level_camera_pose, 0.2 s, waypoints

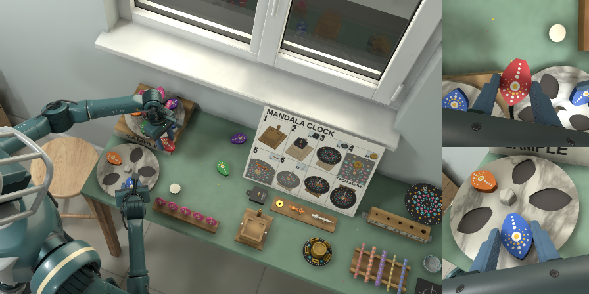R -201 1722 816, -16 67 73, 98 0 21, 43. L -85 1636 947, 19 97 -16, -63 0 -78, 42. Base. Camera 1759, 6 87 50, 100 -7 0
R450930454484567573598500521043 L479909487519597484437500422042 B500500500

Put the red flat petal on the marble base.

R450932454484567573598500521031 L479909487519597484437500422031
